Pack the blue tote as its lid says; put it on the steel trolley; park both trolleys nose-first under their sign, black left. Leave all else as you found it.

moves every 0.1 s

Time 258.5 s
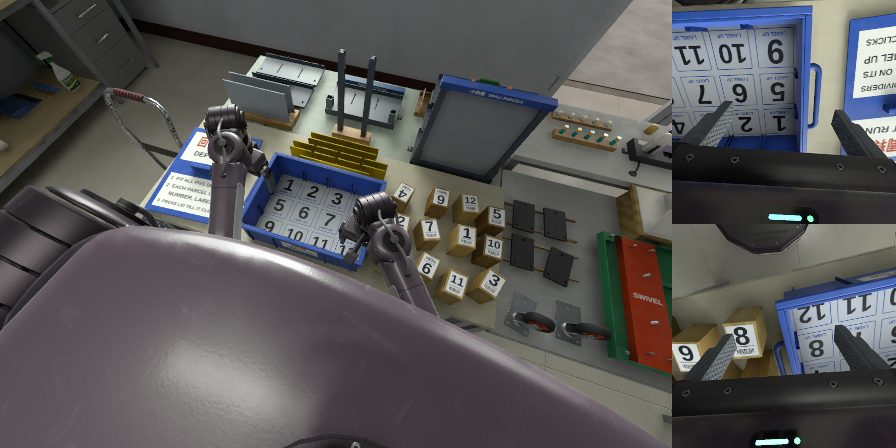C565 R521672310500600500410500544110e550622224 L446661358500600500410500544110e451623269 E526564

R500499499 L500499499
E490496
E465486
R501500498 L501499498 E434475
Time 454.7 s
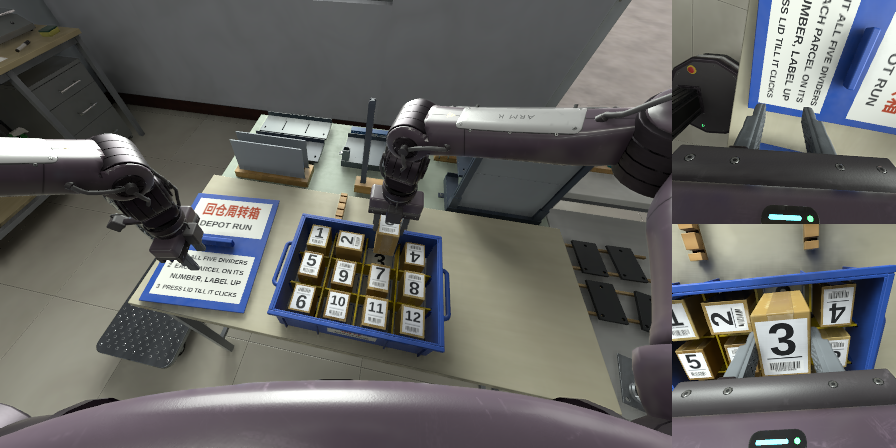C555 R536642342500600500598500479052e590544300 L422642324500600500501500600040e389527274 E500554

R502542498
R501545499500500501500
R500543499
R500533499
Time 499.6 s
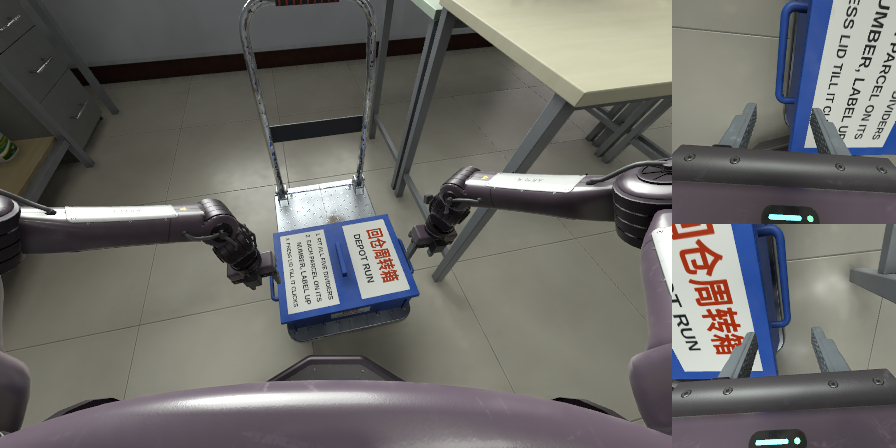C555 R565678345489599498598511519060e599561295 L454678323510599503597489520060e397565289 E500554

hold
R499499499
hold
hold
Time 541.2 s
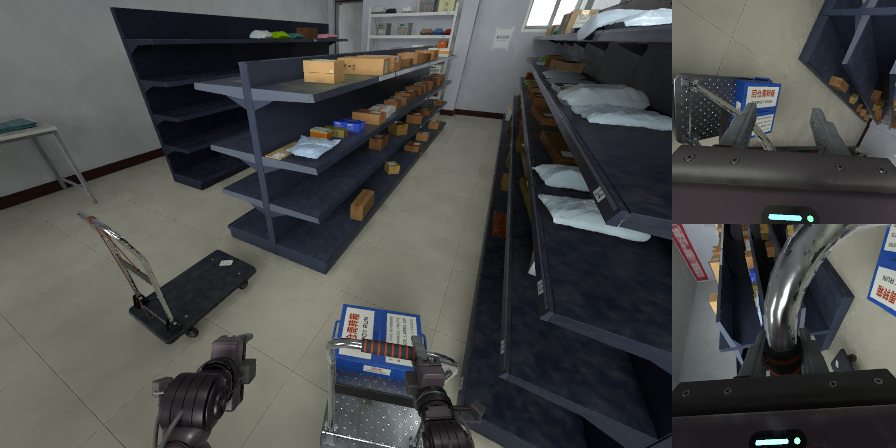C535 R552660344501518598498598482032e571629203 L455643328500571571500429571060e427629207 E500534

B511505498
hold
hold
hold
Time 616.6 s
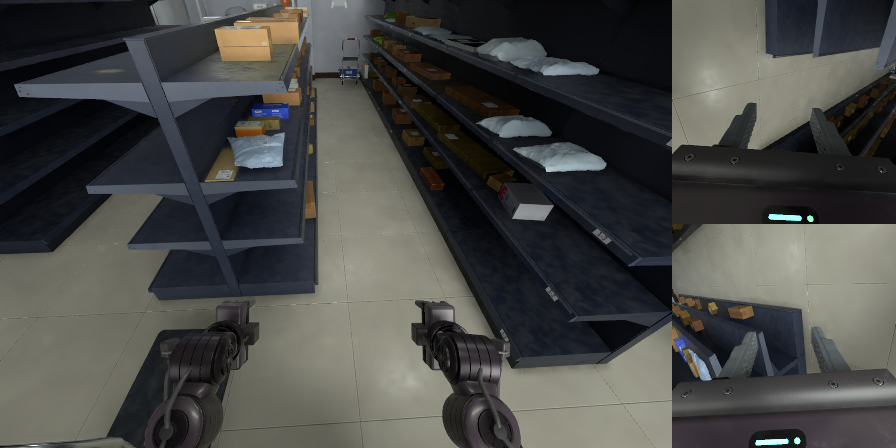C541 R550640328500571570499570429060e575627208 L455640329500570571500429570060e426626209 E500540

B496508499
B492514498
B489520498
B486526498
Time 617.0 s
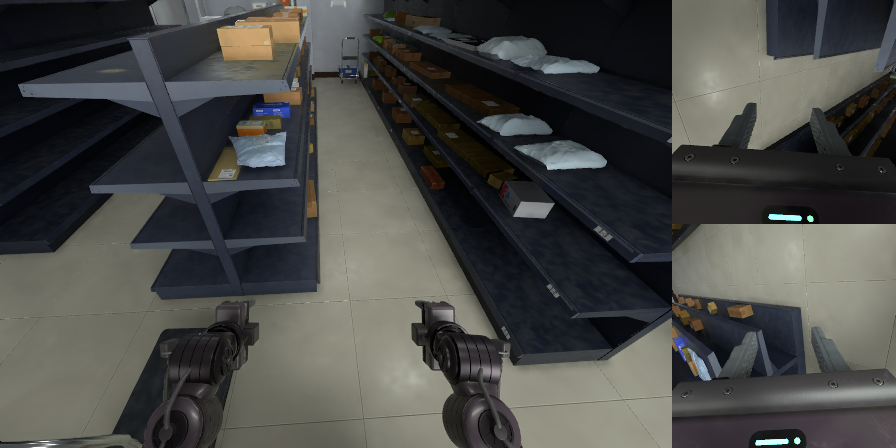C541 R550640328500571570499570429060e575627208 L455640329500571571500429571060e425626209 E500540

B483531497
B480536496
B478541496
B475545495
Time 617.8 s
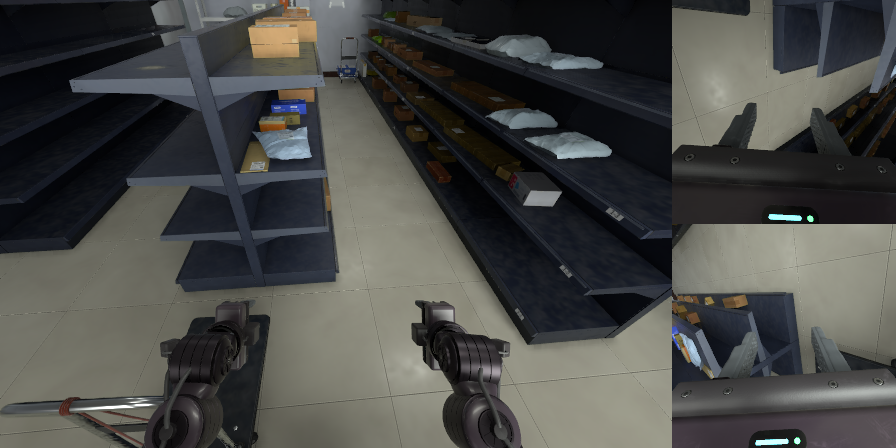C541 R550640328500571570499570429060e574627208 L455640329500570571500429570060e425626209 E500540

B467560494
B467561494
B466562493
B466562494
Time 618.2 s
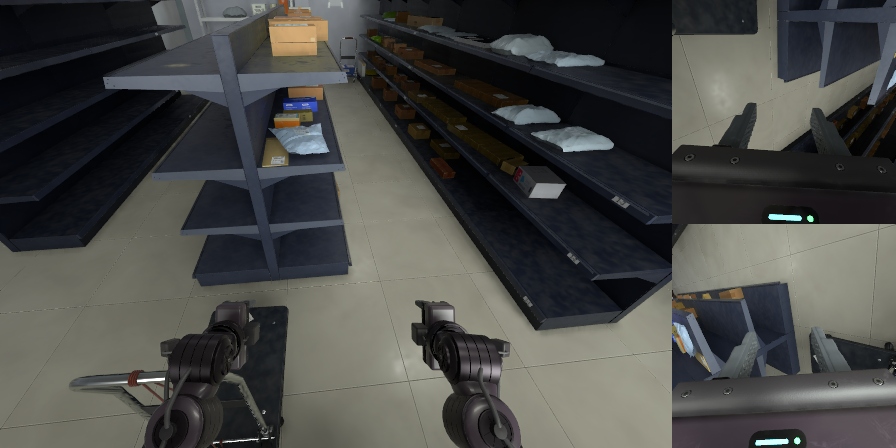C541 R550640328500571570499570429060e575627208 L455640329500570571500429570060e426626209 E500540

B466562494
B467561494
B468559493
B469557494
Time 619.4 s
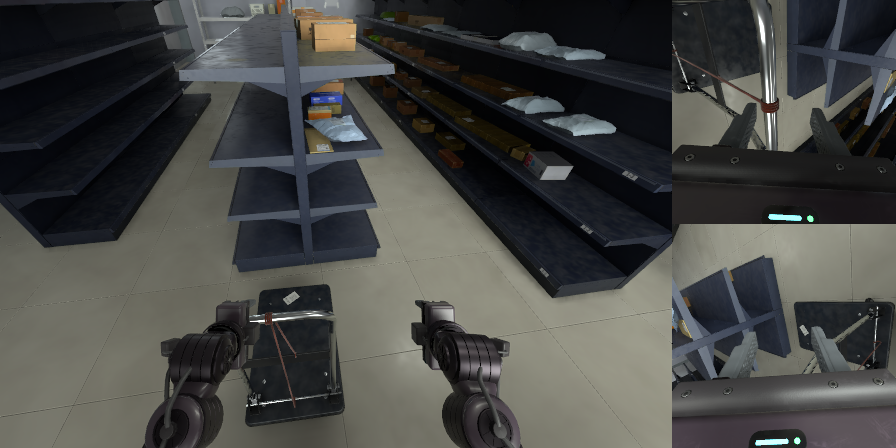C541 R550640329500571570499570429060e576627209 L456640329501570571500429570060e427626210 E500540

B489519498
B493513498
B496507499
hold
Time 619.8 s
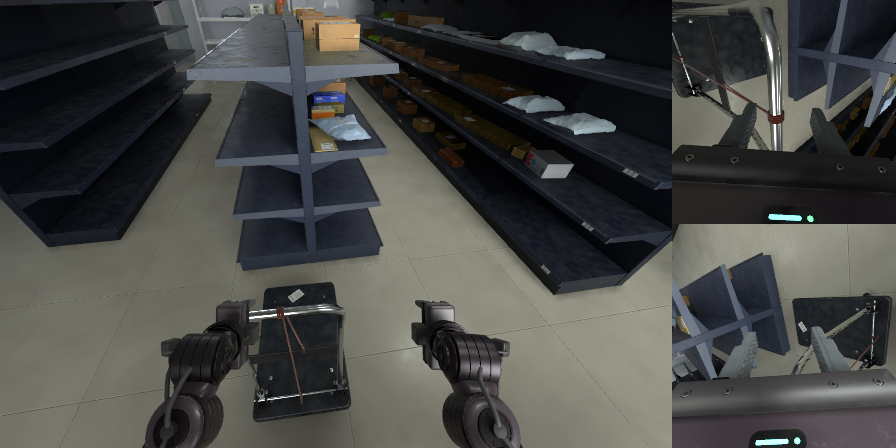C541 R550640329500571570499570429060e575627209 L456640329501570571500429570060e427626210 E500540

hold
hold
hold
hold
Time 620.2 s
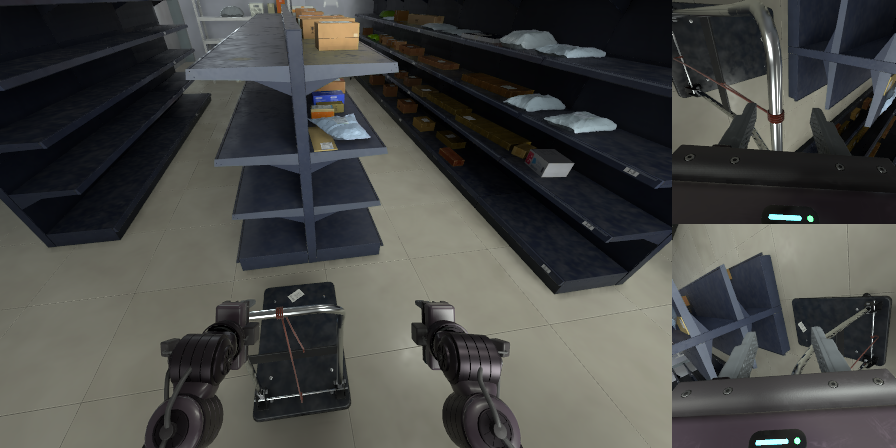C541 R550640328500571570499570429060e575627208 L455640329500570571500429570060e426626209 E500540

L499503499504500500500
L499507499508500500500
L498511499512500500500
L498514498516500500500
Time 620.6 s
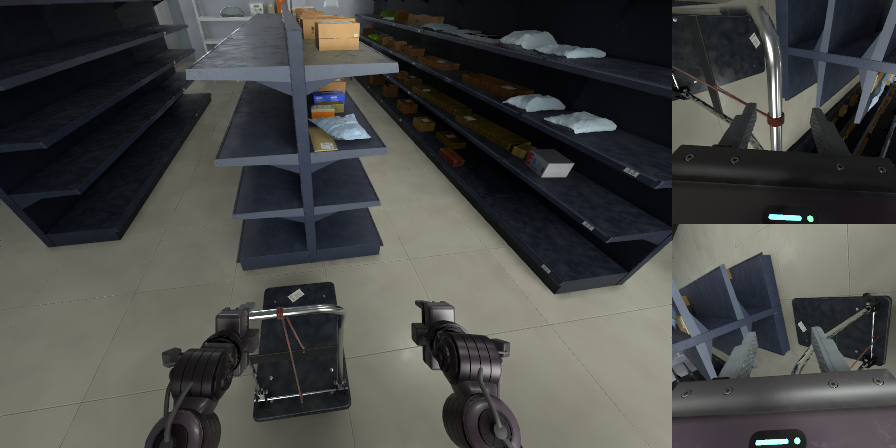C541 R550640328500571570499570429060e575627208 L455643329500562578500422562060e425624203 E500540

L498515498517500500500
L498514498517500500500
L498513500518500500500
L499512503517500500500
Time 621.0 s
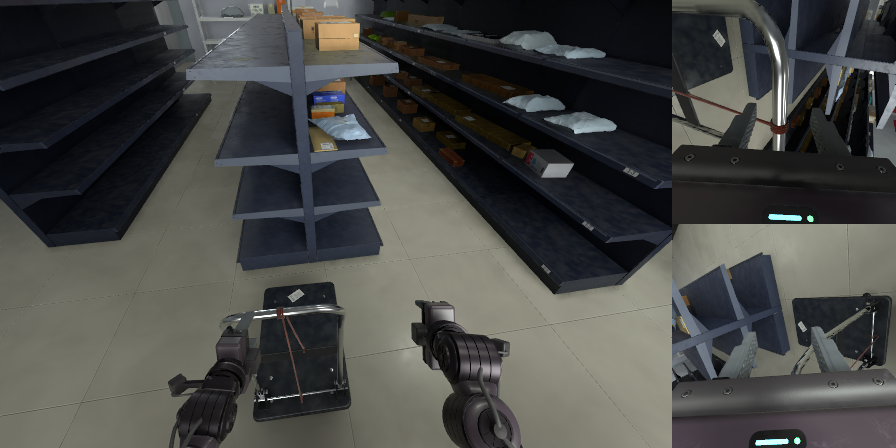C541 R550640329500571570499570429060e575627208 L454650329500540592500408540060e423619195 E500540

L499513513516500500500
L499513525515500500500
L499511530511500500500
L500507529506500500500
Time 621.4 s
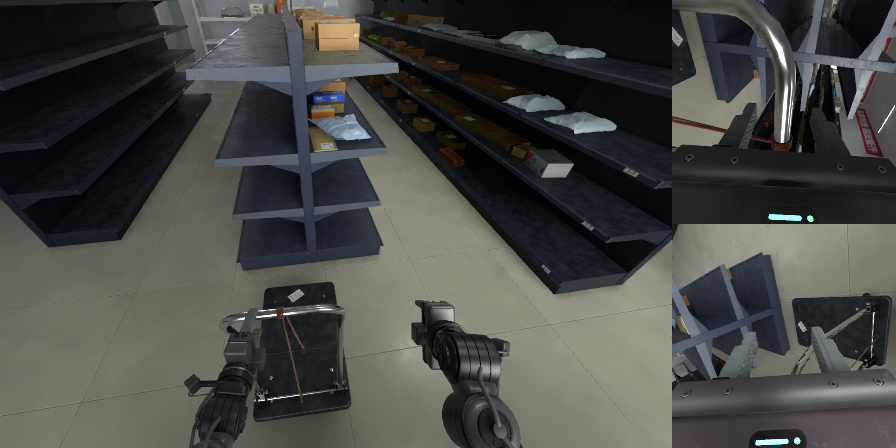C541 R550640329500571570499570429060e575627208 L453656338500520598500402520060e426624202 E500540

L500504525
L500502519501500500500
L500501510
hold
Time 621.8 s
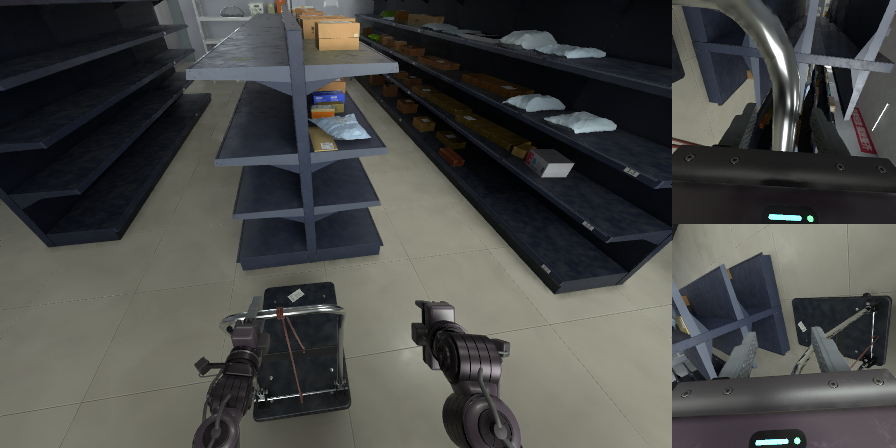C541 R550640328500571570499570429060e575627208 L453658347500517599500401517060e428627210 E500540

hold
L500499499500500500460
L500499499500500500460
L500499499500500500460
hold
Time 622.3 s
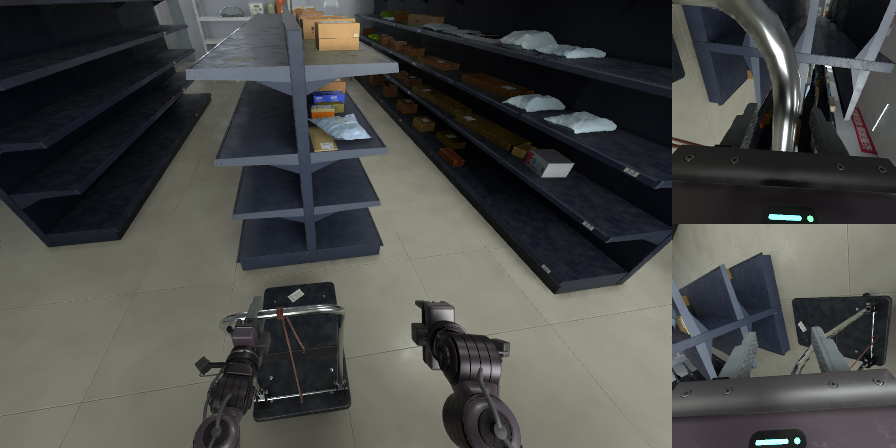C541 R550640328500571570499570429060e575627208 L453658347500517599500401517050e428627210 E500540

L500499499500500500460
L500499499500500500464
hold
hold
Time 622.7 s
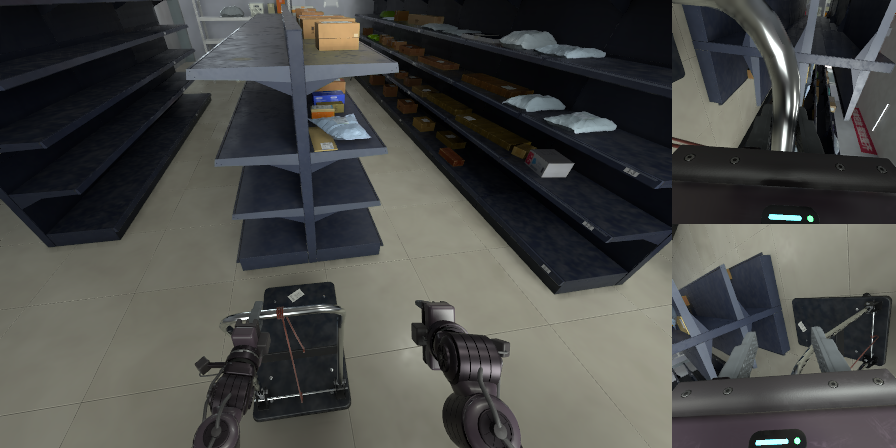C541 R550640328500571570499570429060e575627208 L454658347500517598499402517023e428627210 E500540

hold
hold
B500501499
B499504498
B497509496
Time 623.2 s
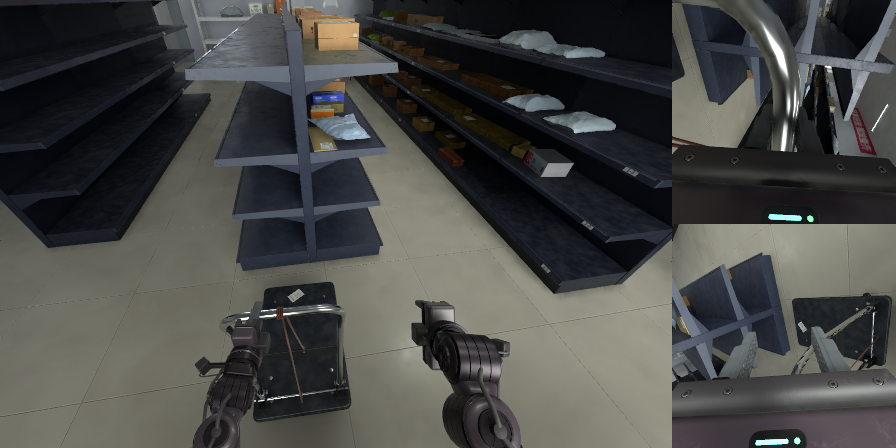C541 R550640328500571570499570429060e574627208 L453657347500517598499402517023e427627210 E500540

B494514493
L496500499 B493519490
B491524488
B490529486
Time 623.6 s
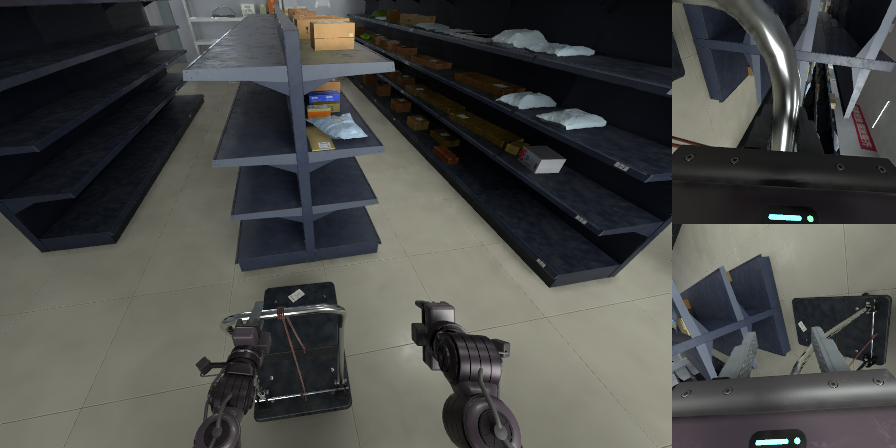C541 R550640328500571570499570429060e574627208 L454658347500517598499402517023e427627210 E500540

B489533484
B488536482
B486540480
L497500499 B484544478
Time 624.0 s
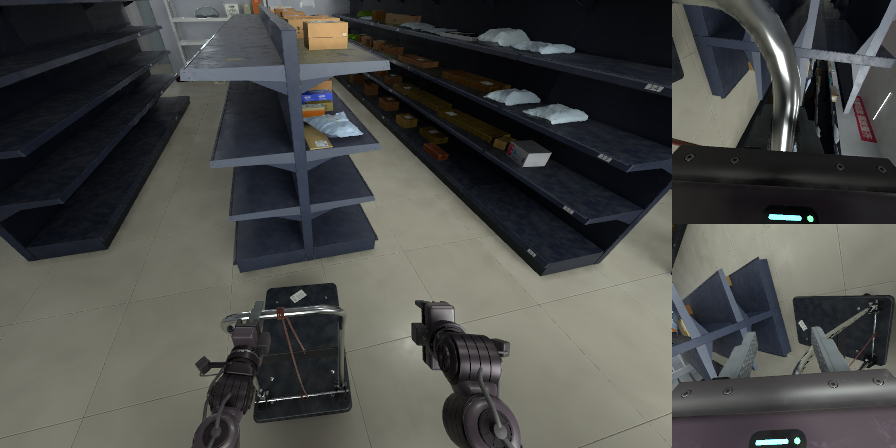C541 R550640328500571570499570429060e574627208 L454657347501517598499402517023e427627210 E500540

B483548476
B483551474
B482555473
B481558472
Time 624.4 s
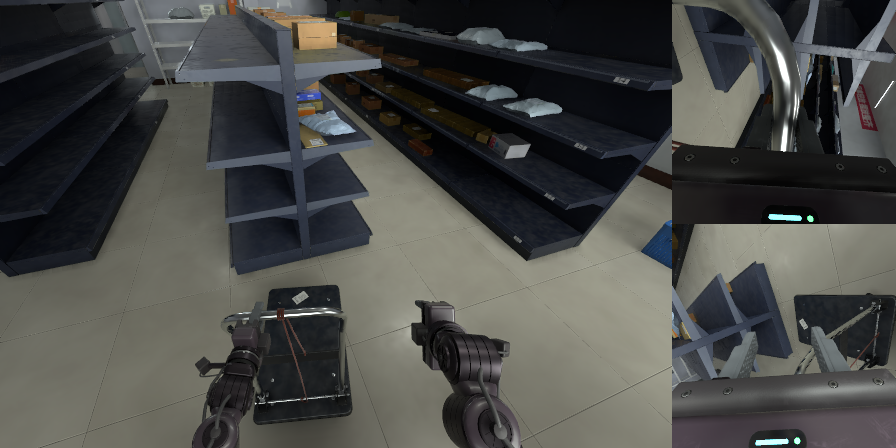C541 R550640329500571570499570429060e574627208 L454657347501517599499401517023e427627210 E500540

B480560470
B479562469
B478564468
B478566467
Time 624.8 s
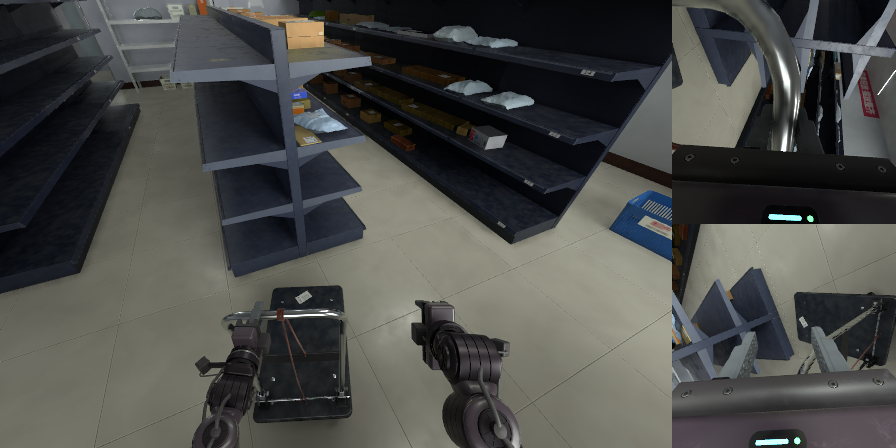C541 R550640329500571570499570429060e574627208 L454657347501517599499401517023e427627210 E500540

B478567466
B477568466
B477569465
B477569465
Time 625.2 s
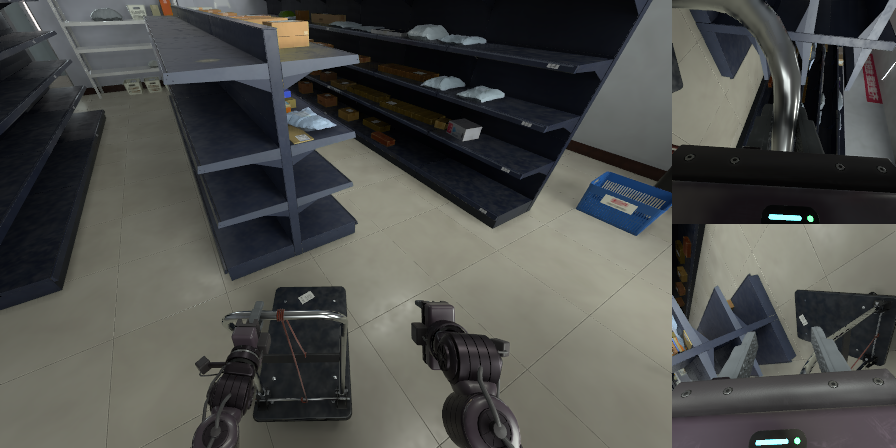C541 R550640329500571570499570429060e574627209 L454657347501517599500401517023e427627210 E500540

B477570465
B477569466
B478568466
B478567467
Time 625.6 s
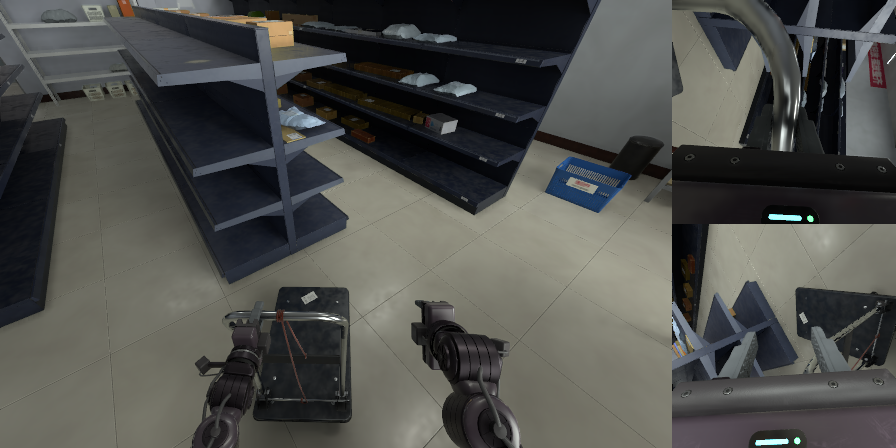C541 R550640329500571571499571429060e575627209 L454657347501517598500402517023e427627210 E500540

L498500501500499500500 B478566467
B479564468
B479562469
B480559470
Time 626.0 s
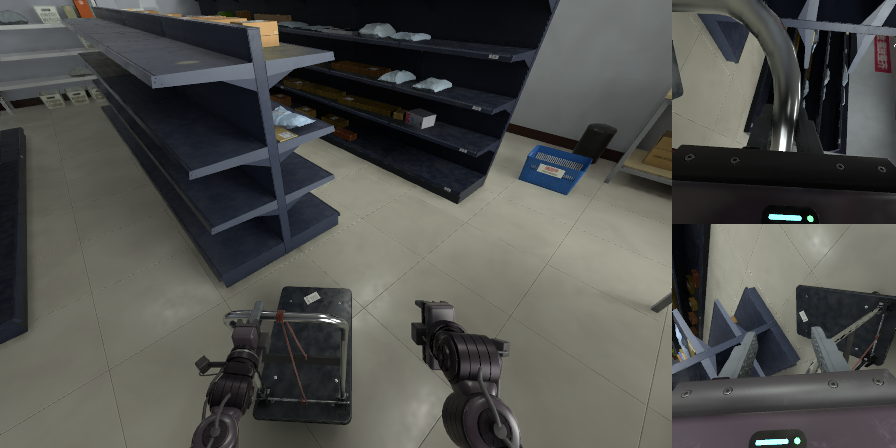C541 R550640329500571570499570429060e575627209 L454657347502517598500402517023e427627210 E500540

B481557472
B482554473
B482551474
B484547476
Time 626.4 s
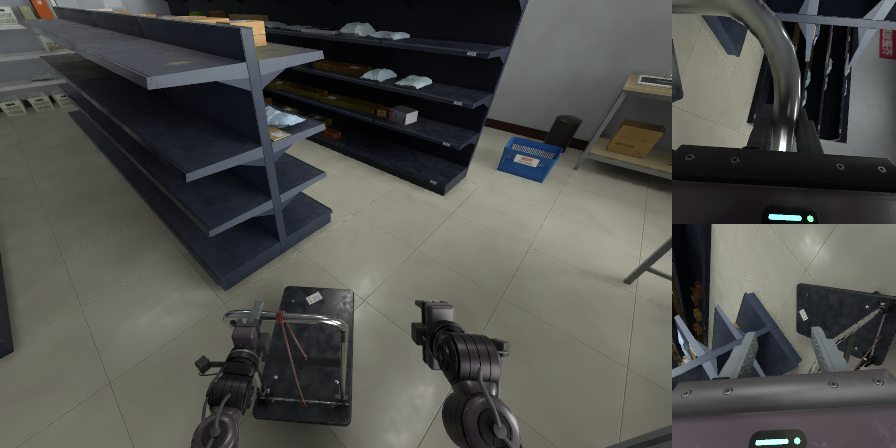C541 R550640329500571570499570429060e575627208 L454657347502517598501402517023e427627210 E500540

B485544478
B486540480
B487535482
B489531485
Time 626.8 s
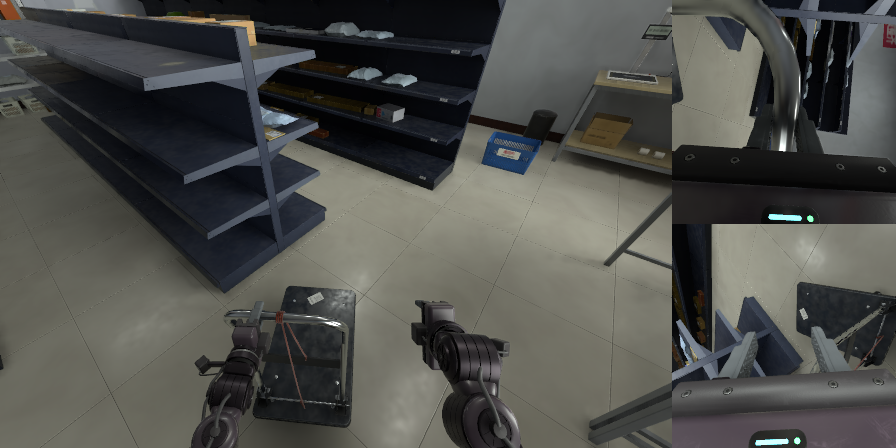C541 R550640329500571570499570429060e575627209 L454657347502518598501402518023e427627210 E500540

B491527487
B492523489
B494518490
B495513493
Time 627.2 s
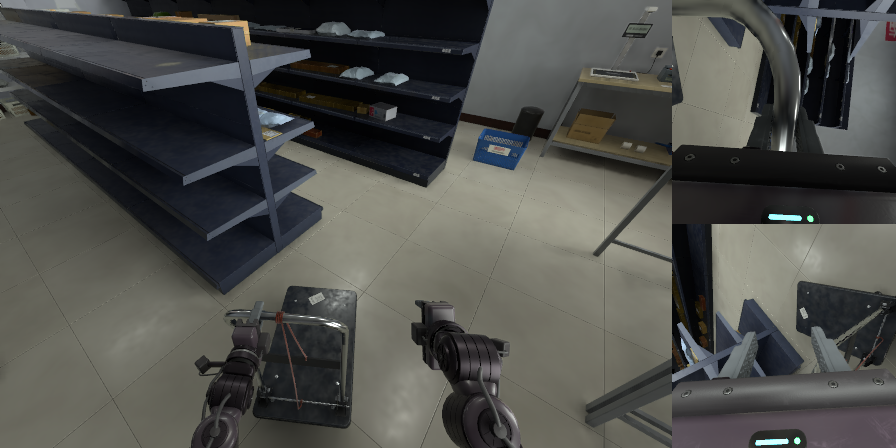C541 R550640329500571570499570429060e575627209 L454657347502518598501402518023e427627210 E500540

B497508496
B499504498
hold
hold
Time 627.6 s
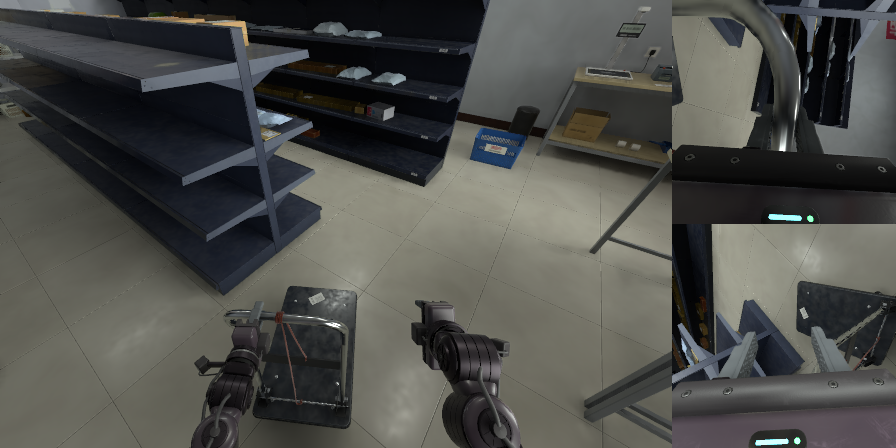C541 R550640329500571570499570429060e575627209 L454657347501518598501402518023e427627210 E500540

hold
hold
L500499499500500500500
hold
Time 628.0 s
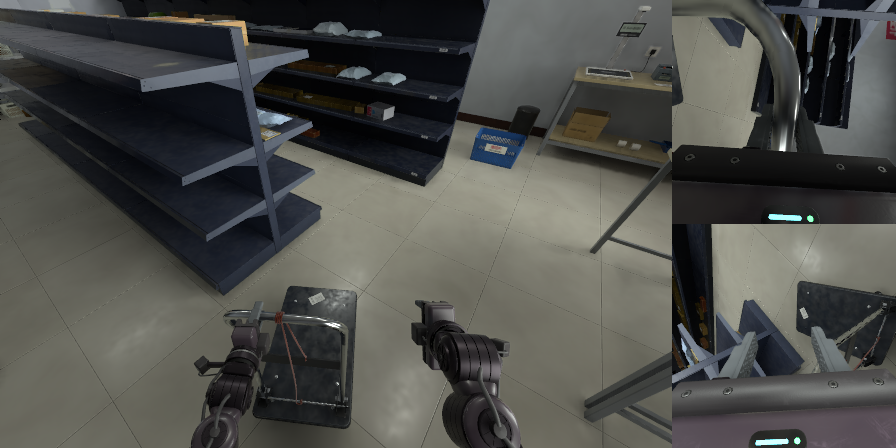C541 R550640329500571570499570429060e575627208 L454657347501518598501402518023e427627210 E500540

hold
hold
hold
hold
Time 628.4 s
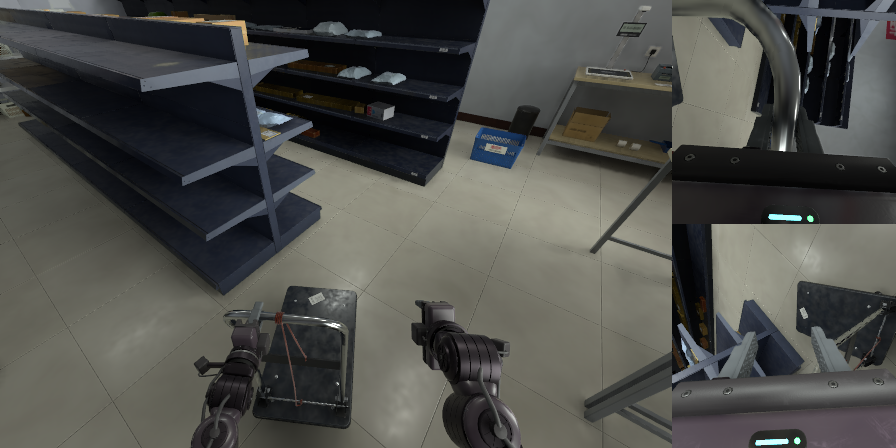C541 R550640328500571570499570429060e575627208 L454657347501518598501402518023e427627210 E500540

hold
hold
hold
B502502499
B506506496
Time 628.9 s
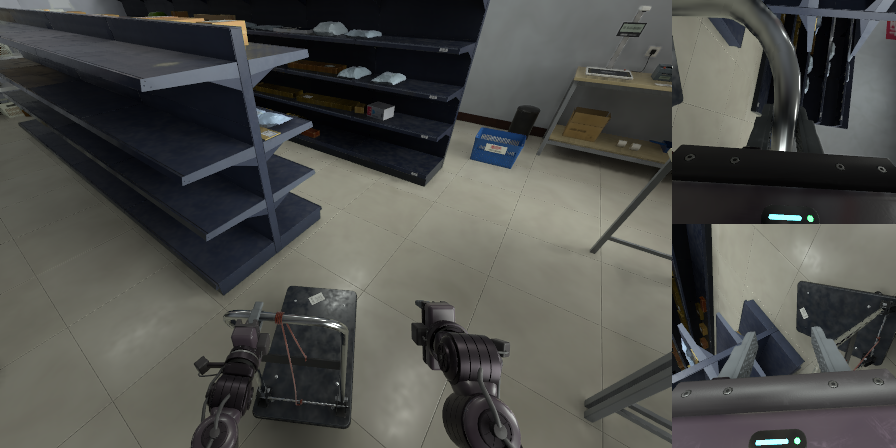C541 R550640329500571570499570429060e575627208 L454657347501518598501402518023e427627210 E500540

B512512493
B518518489
B524524485
B529530482
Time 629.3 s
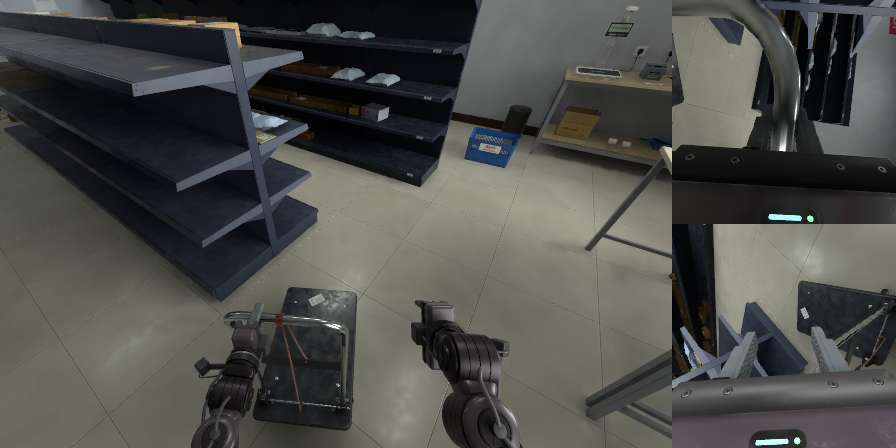C541 R550640329500571571499571429060e574627209 L453658347501518598501402518023e426627210 E500540

B534534479
B538538476
B541541474
B544543472
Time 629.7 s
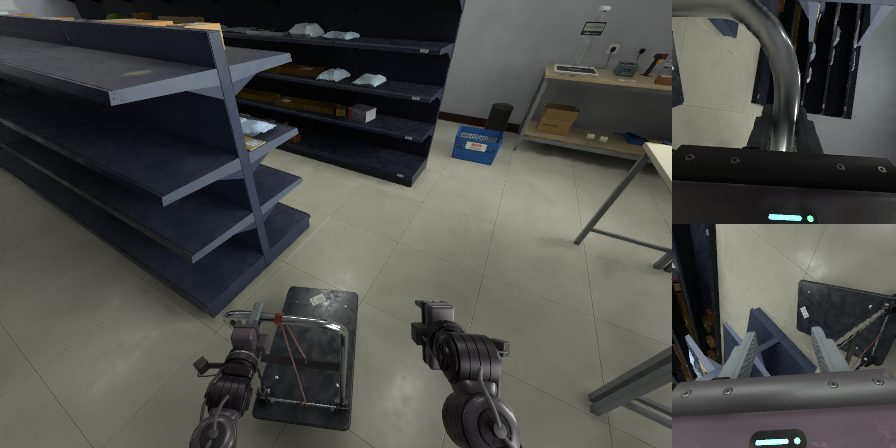C541 R550640329500571571499571429060e575627209 L453658347502518598502402518023e426627210 E500540

B547545471
B548547470
B549548469
B549548469
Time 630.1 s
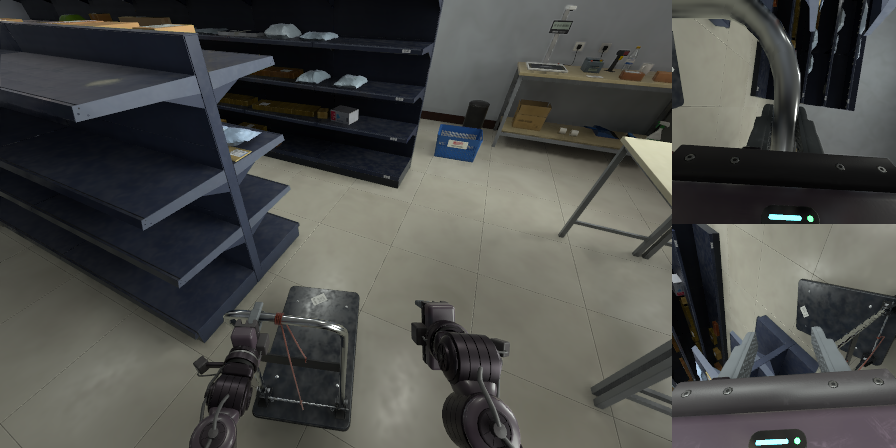C541 R550640329500571570499570429060e575627208 L454657347502518598502402518023e426627210 E500540

B548548470
B546546472
B544543473
B541540474
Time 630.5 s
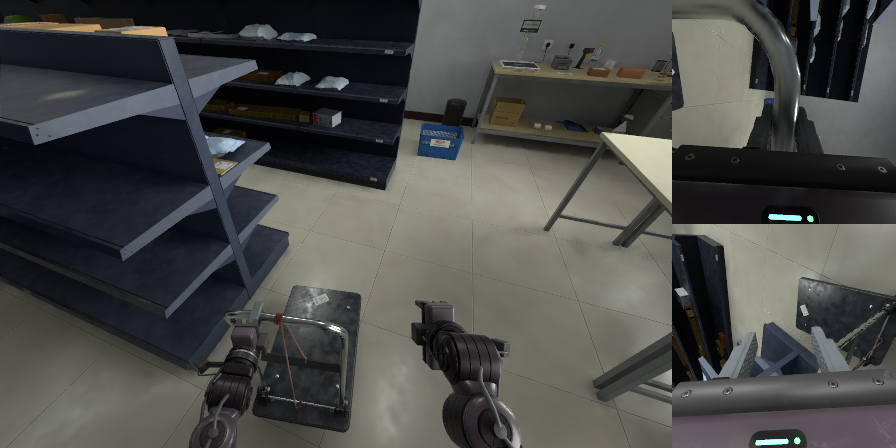C541 R550640328500571570499570429060e576627208 L454657347502518598502402518023e427626210 E500540

B537537476
B533533479
B528528483
B523523486
